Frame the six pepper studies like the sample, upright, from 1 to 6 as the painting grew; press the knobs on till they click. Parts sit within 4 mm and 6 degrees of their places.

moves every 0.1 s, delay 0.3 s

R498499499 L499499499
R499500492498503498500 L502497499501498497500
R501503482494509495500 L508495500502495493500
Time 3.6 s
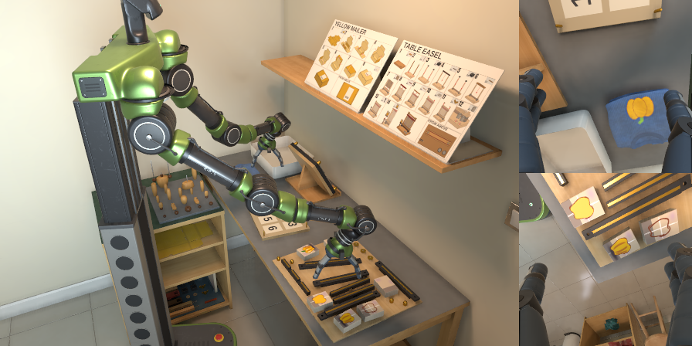C530 R559766529500600500600500506126t500425646i512574647m488574647e495680524 L501766729500600500400500494126t500575645i512426647m488426647e457694670

R502505468490516490500 L515491500504490489500
R504507456486523486500 L522487499505486485500
R502506447483528484500 L527482498505482481500
R500504441482531482500 L531477497504479478500
R496500440482533482500 L533472497503477476500
R491497440482535481500 L534468495502475476500
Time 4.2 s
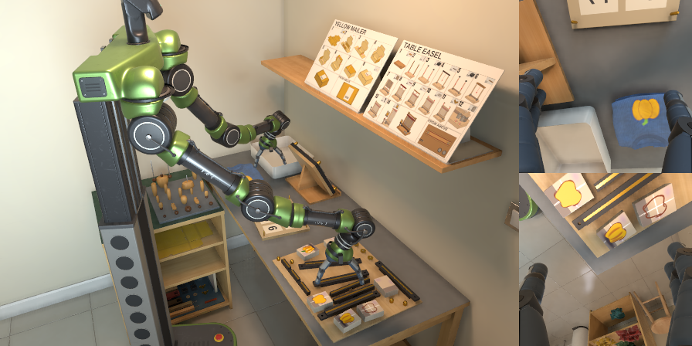C530 R561767522507599491599492493126t500425646i512574647m488574647e491685522 L505764729509600504401509486126t500575645i512426647m488426647e456695669

R486493441483536481500 L532465493500475476500
R480491443484537481500 L530461491498475476500
R475488445485537481500 L527457489496476476500
R470486448486537481500 L525453486494476475500
R465483452488537481500 L522450482491476476500
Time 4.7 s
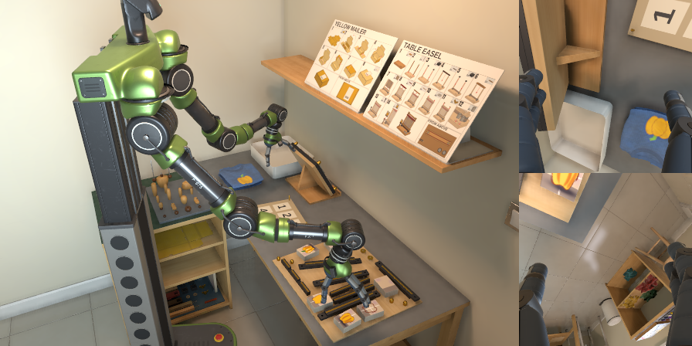C530 R560767496521589459579460454126t500425646i512574647m488574647e475698516 L520752728538591517420541456126t500575645i512426647m488426647e451700665

R461481455489538480500 L518447479489477476500
R458480459490538480500 L514445475486478477500
R454479462491538480500 L511442471484479478500
R451477466492538480500 L506441466482481479500
R449476470493538479500 L502440462480484480500
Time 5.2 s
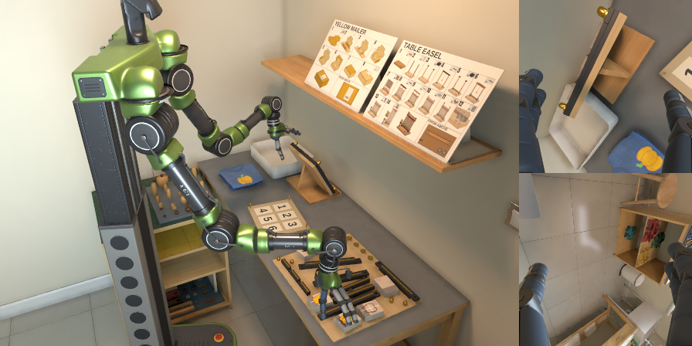C530 R548761476515575436536435433126t500425646i512574647m488574647e459707513 L530734723558577526455556430126t500575645i512426647m488426647e446703661

R447475474494538479500 L497442458479487482500
R445474478495538479500 L494444456479490484500
R444474482497538478500 L490447454479492486500
R444473486498537477500 L487449452479494488500
R443472490498537476500 L483451451479497490500
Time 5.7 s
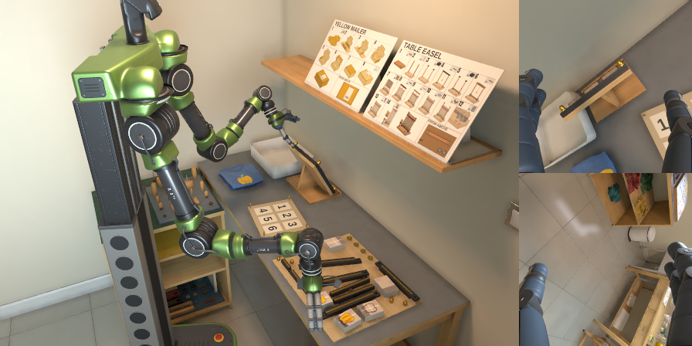C530 R531753464500567426486427433126t500425646i512574647m488574647e445711514 L533713711570567525486547413126t500575645i512426647m488426647e442706657

R443471494499536476500 L480453450479499492500
R444470497499536475500 L477456449480501493500
R445469500500535475500 L474459448481502494500
R447467503501535474500 L473462448482504496500
R450466506502534473500 L472466450484505497500
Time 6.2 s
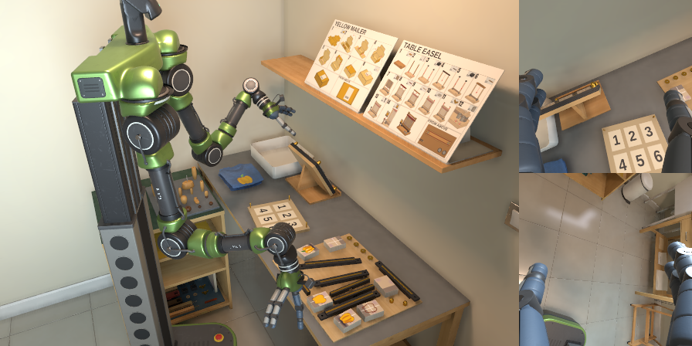C530 R507741458483569430432440458126t500425646i512574647m488574647e424714519 L528691690580559512500519402126t500575645i512426647m488426647e436709652

R454467507502531474500 L473470455486505498500
R460469508502527476500 L475476460488505499500
R467473508502522480500 L479481467491505500500
R475477507502518484500 L482485474493505500500
R482484505501512489500 L487490482495503500500
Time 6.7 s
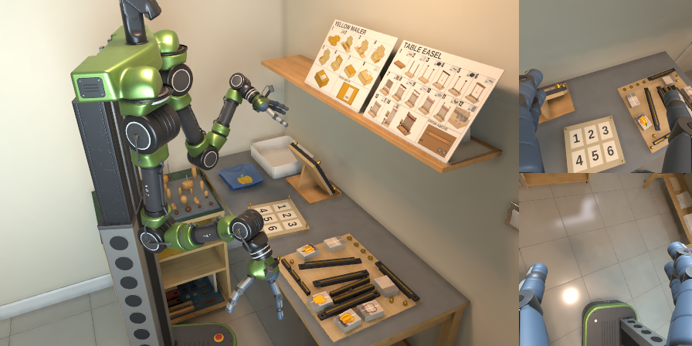C530 R488729459479578441404471495126t500425646i512574647m488574647e409712526 L518677670583556496497497400126t500575645i512426647m488426647e433711648

R490491503501507494500 L492494489497502500500
R495496501
R498499500500501499500
hold
hold
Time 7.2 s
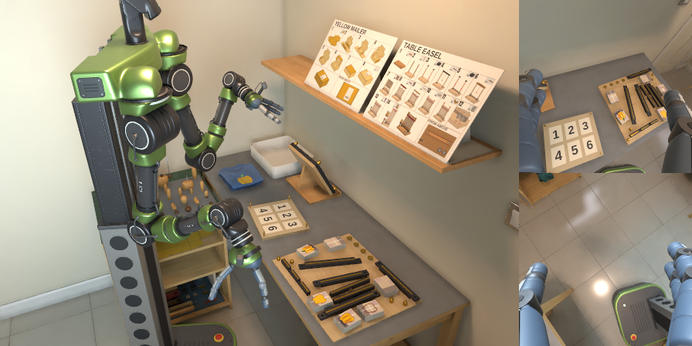C530 R480722462483583446402489514126t500425646i512574647m488574647e403711530 L513673662583555488492489401126t500575645i512426647m488426647e431711646

hold
hold
R498499499
R497499499 L497498499
hold
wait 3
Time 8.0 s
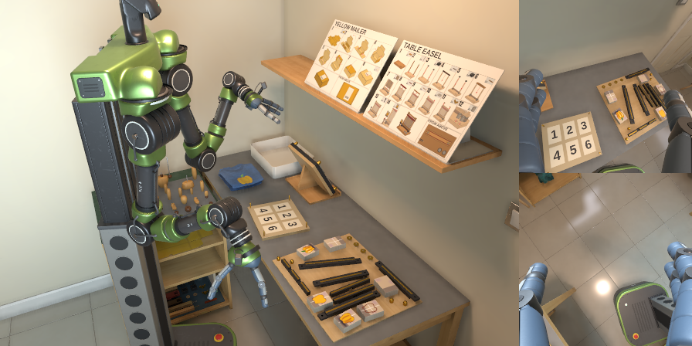C530 R479722461483583446402489514126t500425646i512574647m488574647e403711530 L513673661582555487492489401126t500575645i512426647m488426647e431711647

B501500501
B505502508
B513506520
B523510534
B532514546
B539518557
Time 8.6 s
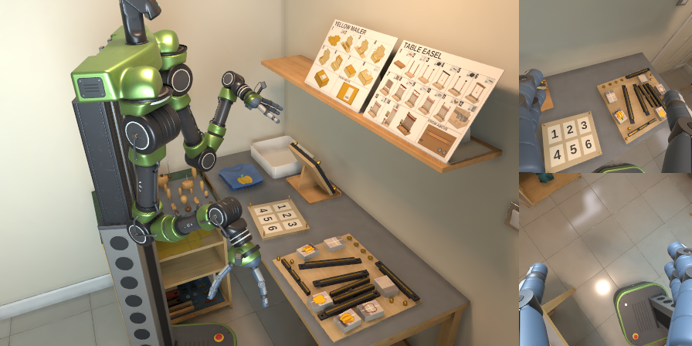C530 R480722462484583446401489513126t500425646i512574647m488574647e404711531 L512672662583555488493489401126t500575645i512426647m488426647e432711647

L505503504 B545521565
B549523572
B552524577
B552525579
B552525578
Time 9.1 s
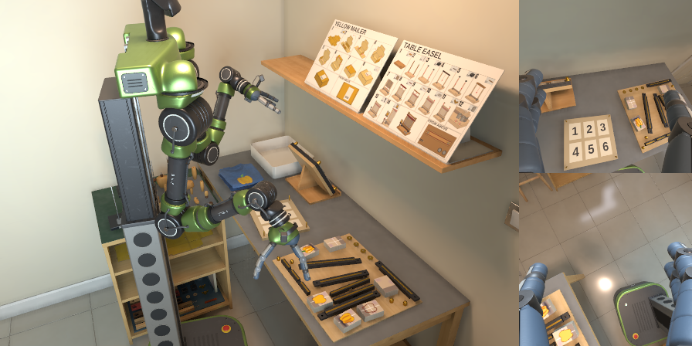C530 R515722487493583444401489496126t500425646i512574647m488574647e427711541 L511672690583555503510489401126t500575645i512426647m488426647e434711661

B549524574
B546522569
B541519561
B534516551
R498500497 B526512539
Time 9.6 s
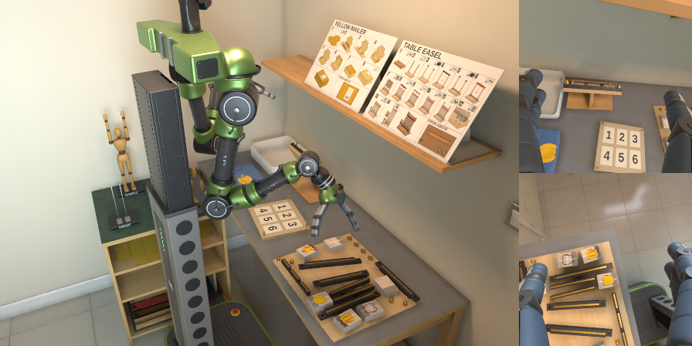C530 R563722545510583445406489466126t500425646i512574647m488574647e464711572 L498673737579555527539489409126t500575645i512426647m488426647e433711687

B517507526
B508503512
hold
hold
hold
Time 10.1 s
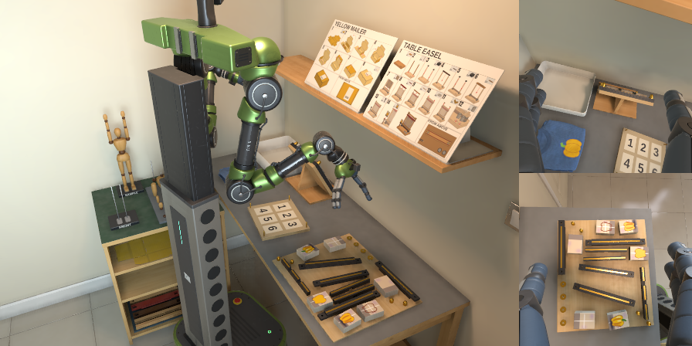C530 R578721578518583447412489453126t500425646i512574647m488574647e475711587 L486673758574555539552489416126t500575645i512426647m488426647e430711697

hold
hold
hold
hold
hold
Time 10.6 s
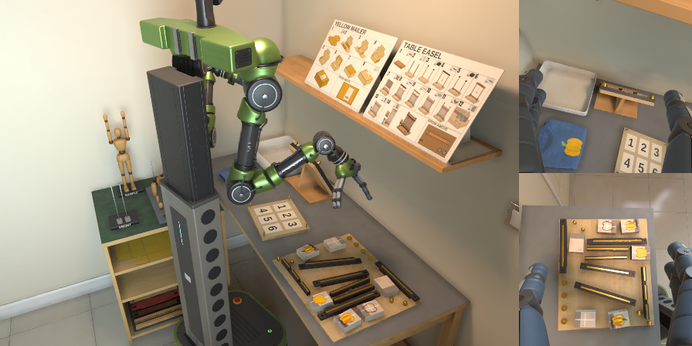C530 R578722577519583447412489453126t500425646i512574647m488574647e476711587 L486672757574555539553489416126t500575645i512426647m488426647e430711697

hold
R499503499500498502500t500506500i500494500m500494500 L499499498
R498506502499495504500t500512500i500488500m500488500
R498511504499493506500t500511500i500489500m500489500
R496515505498490508500t500511499i500490499m500490499
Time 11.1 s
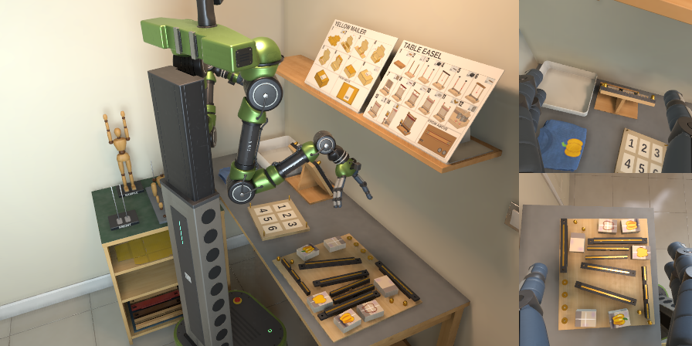C530 R578722577519583447413489453126t500425646i512574647m488574647e476711587 L486672757574555539553489416126t500575645i512426647m488426647e430711697

R495520505498489510500t500511500i500489500m500489500
R494524505498487511500t500511500i500489500m500489500
R494528506499485512500t500512500i500488500m500488500
R493531506500484512500t500511500i500489500m500489500
R493533507500483512500t500511500i500489500m500489500
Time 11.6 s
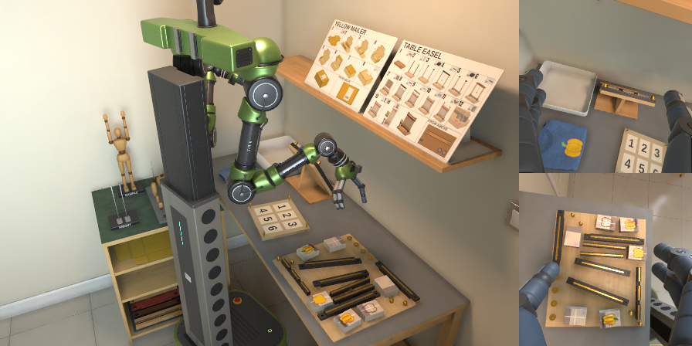C530 R577727579516583447420480444096t500443646i512556647m488556647e475711587 L486673758574555539553489416126t500575645i512426647m488426647e430711697

R493534508500482513500t500512500i500488500m500488500
R493535508501482513500t500512500i500488500m500488500
R493536508502481513500t500512500i500488500m500488500
R493537508503482512500t500512500i500488500m500488500
R492539508504481511500t500505499i500496499m500496499
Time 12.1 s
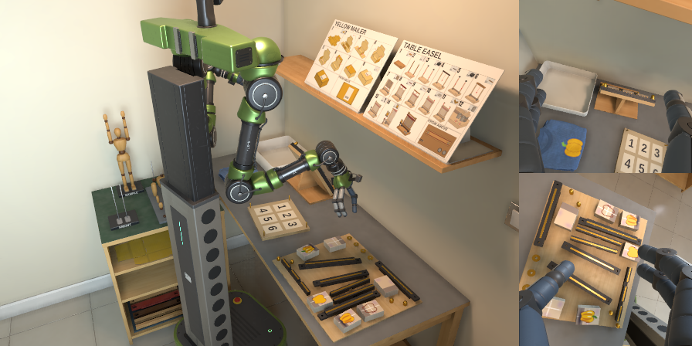C530 R575739582514585449438467428062t500460646i512539647m488539647e474710587 L486673758574555539553489416126t500575645i512426647m488426647e430711697

R492540508505482511500t500516495i500487497m500487497
R491541509506482511500t500503499i500498499m500498499
R492542509507482511500t500512497i500490498m500490498
R492543509508483510500t500496502i500502501m500502501
R492543509509483509500t500496502
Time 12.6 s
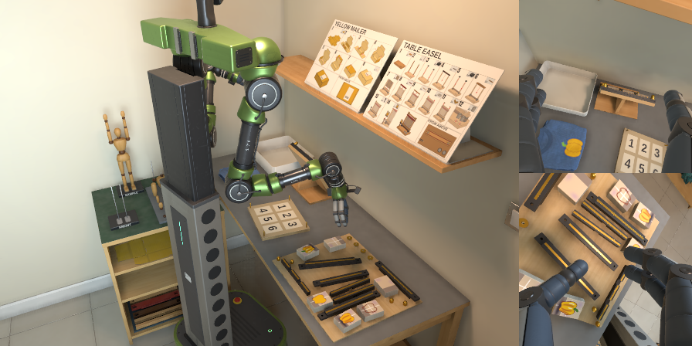C530 R572754586512589455464462415030t500477644i512524645m488524645e474711588 L486673758574555539553489416126t500575645i512426647m488426647e430711697

R492543508511484508500
R492543508512485508500
R492543508512487507500
R492542508513489506500
R492541507513490506500
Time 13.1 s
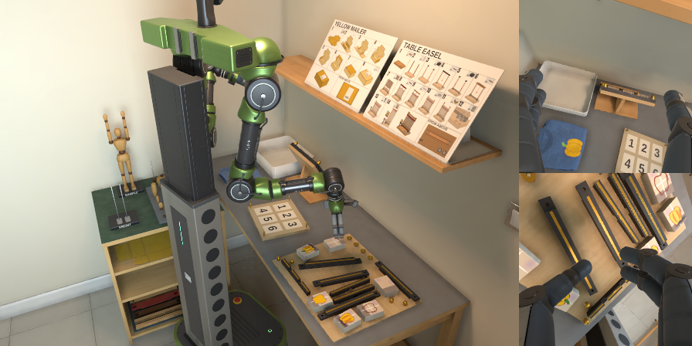C530 R569770589509594466487467406031t500476645i512524646m488524646e476711590 L486673758574555539553489416126t500575645i512426647m488426647e430711697

R493538507513492505500
R493535506512493504500
R494531505511495503500
R495528504510496502500
R496524503509497502500
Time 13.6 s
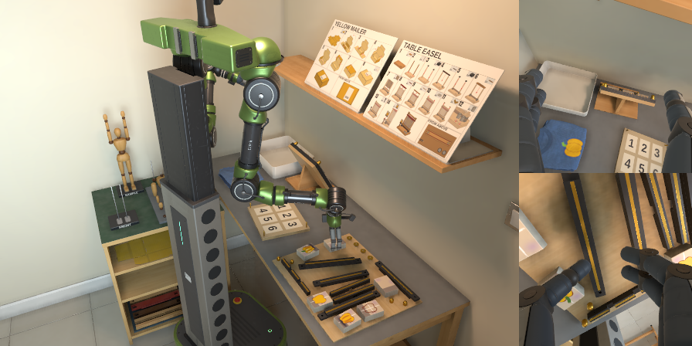C530 R566788593504599485506484401033t500475645i512525646m488525646e481712592 L486673758574555539553489416126t500575645i512426647m488426647e430711697

R497521503508498502500
R497517502
R497514501504499501500
hold
R499504500
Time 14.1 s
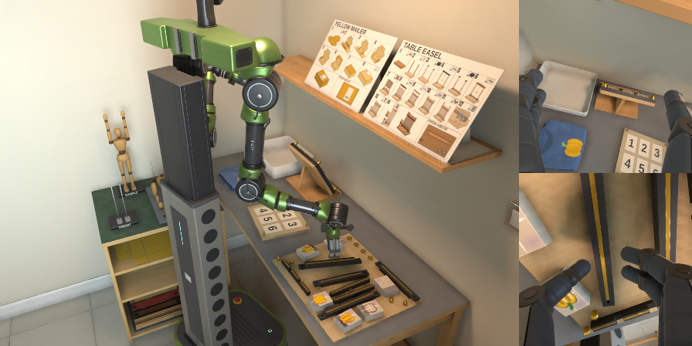C530 R564797595501600496511496401033t500475645i512525646m488525646e485713592 L486673758574555539553489416126t500575645i512426647m488426647e430711697

hold
hold
hold
hold
hold
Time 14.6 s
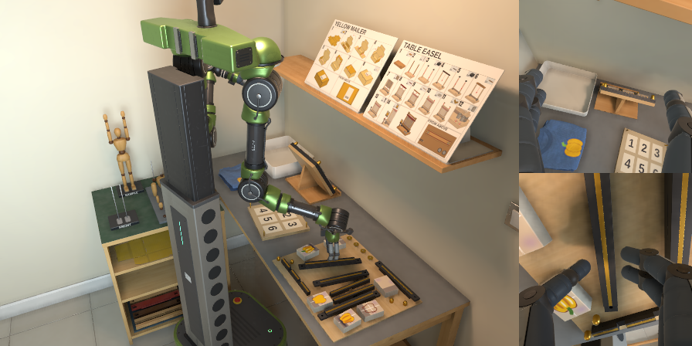C530 R564801596500600500512500401033t500475645i512525646m488525646e487713592 L486673758574555539553489416126t500575645i512426647m488426647e430711697

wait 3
R500509500t500502499i500499500m500499500
R500517500t500506499i500497500m500497500
R500524500t500502499i500499500m500499500
R500524499t500498501
R500520499
R500515499
R499509499t500499500
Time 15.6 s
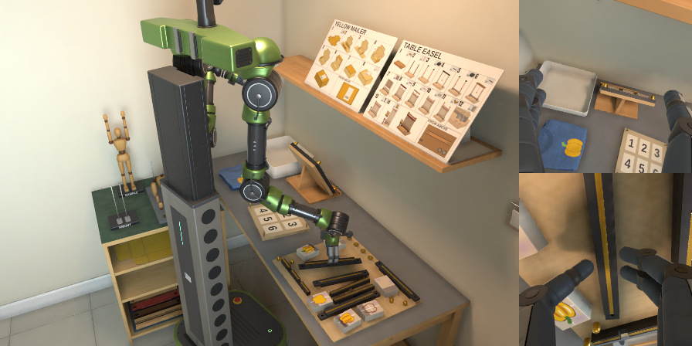C530 R564807596500600500512500401029t500477645i512523646m488523646e490713592 L486673758574555539553489416126t500575645i512426647m488426647e430711697

hold
hold
Rt500505500i500497501m500497501
Ri500496501m500496501
Rt500505500
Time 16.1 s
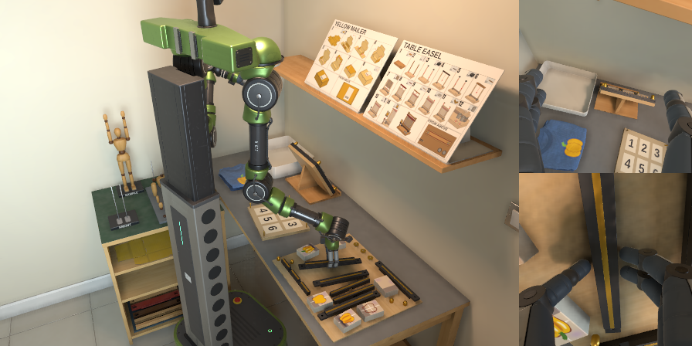C530 R564811596500600500512500401031t500475645i512523646m488523646e492714591 L486673758574555539553489416126t500575645i512426647m488426647e430711697

Rt500505500i500494500m500494500
Rt500501500i500497500m500497500
Rt500510496i500492497m500492497
Rt500519491i500485494m500485494
Rt500527487i500479491m500479491
Rt500525488
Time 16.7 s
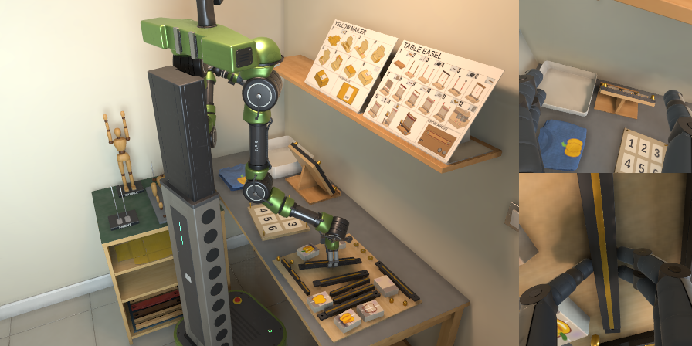C530 R564811596500600500512500401023t500480646i512519647m488519647e492714591 L486673758574555539553489416126t500575645i512426647m488426647e430711697

Ri500479491m500479491
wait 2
R499495500
R499490500
R498482503500498500500
R497476508500495500500
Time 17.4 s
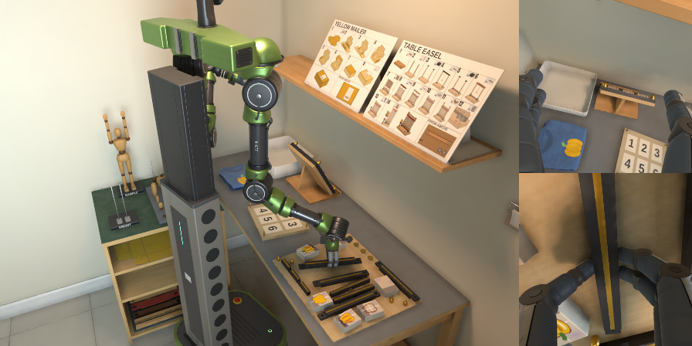C530 R564811596500600500512500401020t500482644i512519647m488519647e492714591 L486673758574555539553489416126t500575645i512426647m488426647e430711697

R493471523501487500500
R489470538501479499500
R484473555501470499500
R480477566500464499500
R478482572500460499500
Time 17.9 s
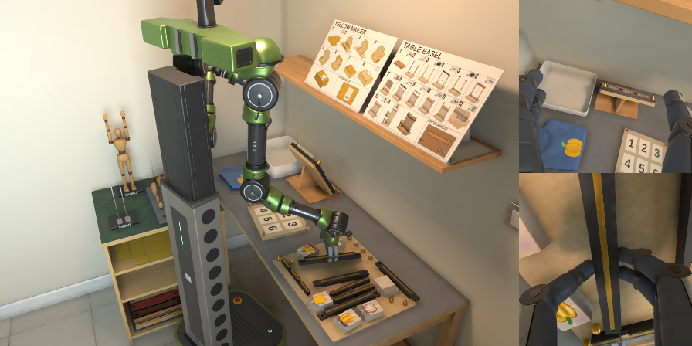C530 R563803600500600500519500402020t500482644i512519647m488519647e487713591 L486673757574555539553489416126t500575645i512426647m488426647e430711697

R477486575500459499500
R477489576500458499500
R477492577501458499500
R477494577501458500500
R476497577500458500500
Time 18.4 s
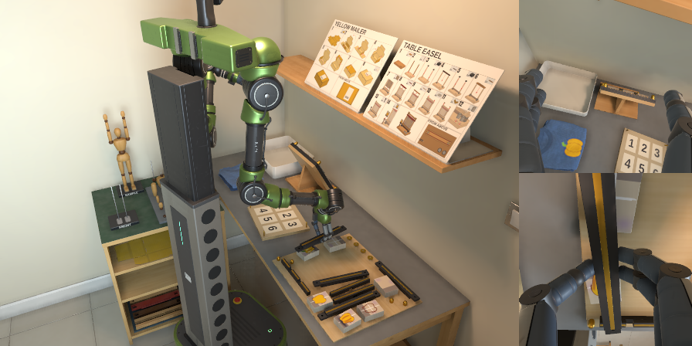C530 R556796622502600499558498419020t500482644i512519647m488519647e486713587 L486673758574555539553489416126t500575645i512426647m488426647e430711697

R477499578500458499500
R477501577500458499500
R477502576500459499500
R478504573500460500500
R480506566499464500500
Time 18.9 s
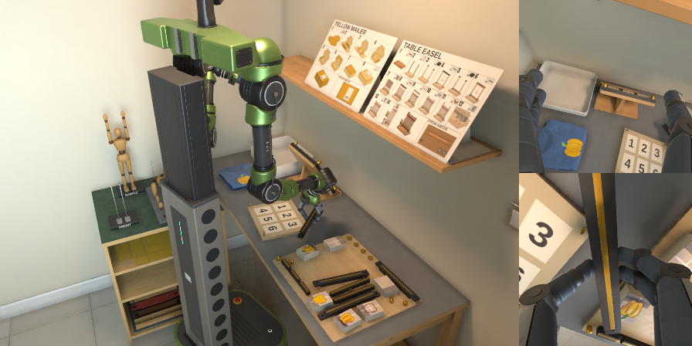C530 R546794655504600500595496468020t500482644i512519647m488519647e502714594 L486673758574555539553489416126t500575645i512426647m488426647e430711697

R483508556499469500500
R487510542500477500500
R490511529500484500500
R494509516501490500500
hold
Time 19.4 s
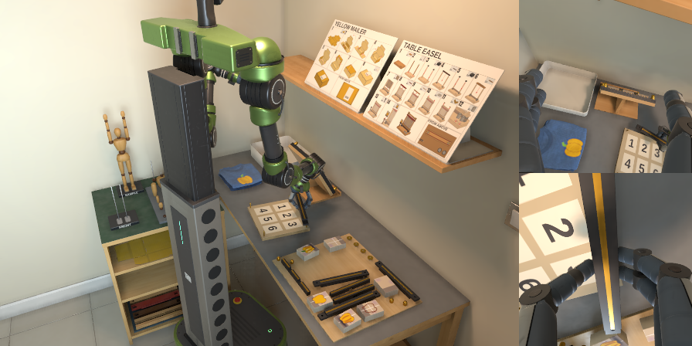C530 R539796679505600500599495513020t500482644i512519647m488519647e512710612 L486673758574555539553489416126t500575645i512426647m488426647e430711697

hold
Rt500523490i500478491m500478491
hold
hold
R500500499501500500500
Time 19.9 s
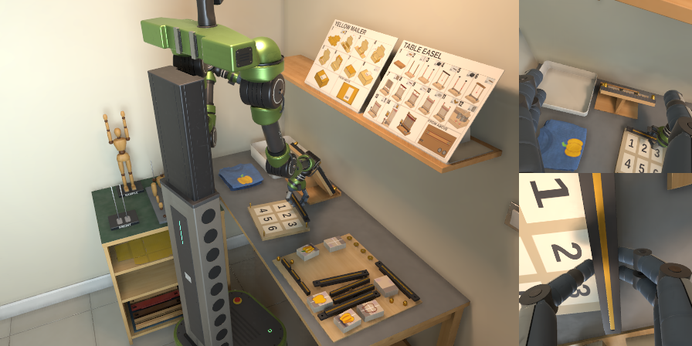C530 R536800687504600501596495528020t500482644i512519647m488519647e515707621 L486673758574555539553489416126t500575645i512426647m488426647e430711697

R500502499502500500500
R499504499
R499505498502500500500
R500507499
R500509499
R500511499
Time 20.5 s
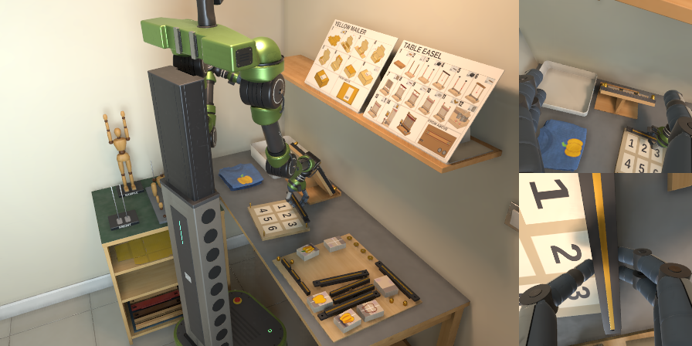C530 R536800687504600503596495528020t500482644i512519647m488519647e515707621 L486673758574555539553489416126t500575645i512426647m488426647e430711697

R500513499
R500514499
R500514499
R501512499
R501509499
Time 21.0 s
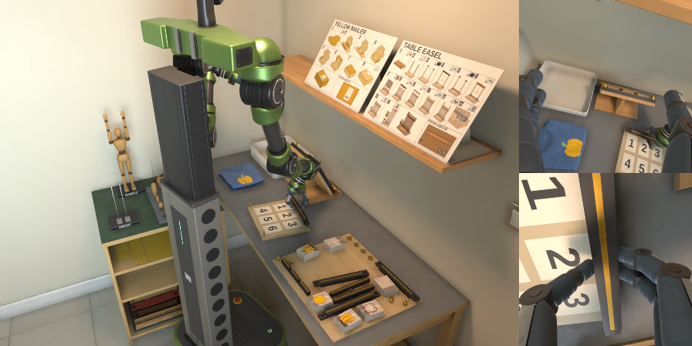C530 R536805687504600504596495528020t500482644i512519647m488519647e516706623 L486673758574555539553489416126t500575645i512426647m488426647e430711697

R502506499
R501504500
hold
R501501499
hold
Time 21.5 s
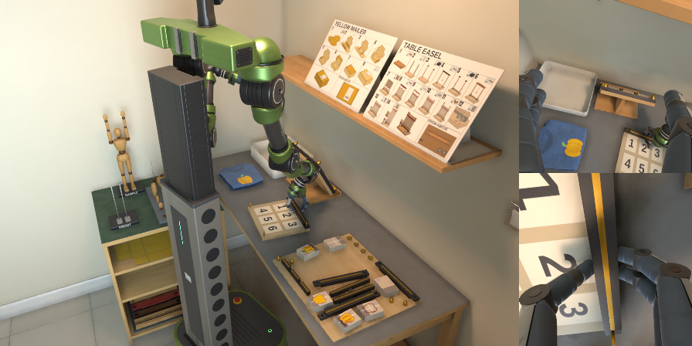C530 R536809687504600504596495528020t500482645i512518647m488518647e518705626 L486673758574555539553489416126t500575645i512426647m488426647e430711697

hold
Rt500512496i500489496m500489496
Rt500501500i500500501m500500501
Rt500499500i500502500m500502500
Rt500498500i500503500m500503500
Rt500498499i500503499m500503499
Rt500498500i500503500m500503500
Rt500498500
hold
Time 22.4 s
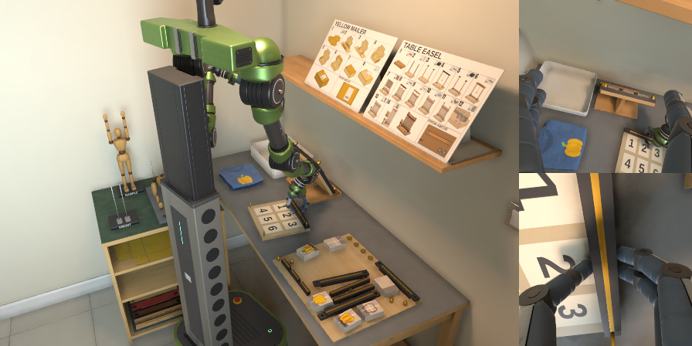C530 R536809687504600504596495528025t500479645i512520647m488521647e518704627 L486673758574555539553489416126t500575645i512426647m488426647e430711697

R500498499
R499494499
R499487499
R499480498
R502476493505497497500t500501500i500501500m500501500
R507475482512493493500t500500501
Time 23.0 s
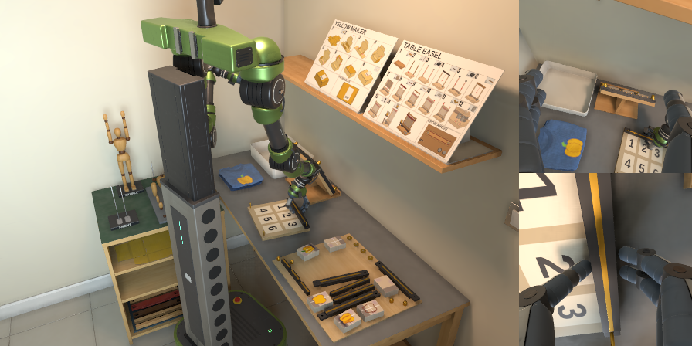C530 R536809688504600504596495528029t500477645i512523647m488523647e517705626 L486673758574555539553489416126t500575645i512426647m488426647e430711697

R514477466520488488500t500498501i500502500m500502500
R522480449525482483500m500501500
R529483436525478479500
R534487426522476477500
R537490420517477476500
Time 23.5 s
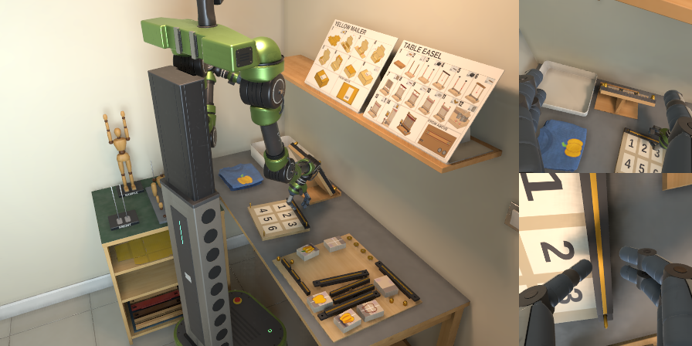C530 R539800683510598517593484534031t500476645i512524647m488524647e508712605 L486673758574555539552489416126t500575645i512426647m488426647e430711697

R538493418511479477500
R536495417506482478500
R535497416502484479500
R532498414498487480500
R530499413495488482500
